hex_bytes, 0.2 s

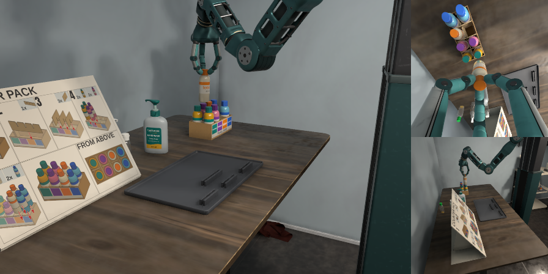R -2 148 1368, 0 100 -1, 21 -1 -98, 19, tips 0 -17 152, 16 9 152, -15 9 152. Base. Camera 398, 0 27 96, 100 -1 0

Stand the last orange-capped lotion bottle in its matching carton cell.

9806227FE7E87FC8E9F87800800800800800800800800800800800800
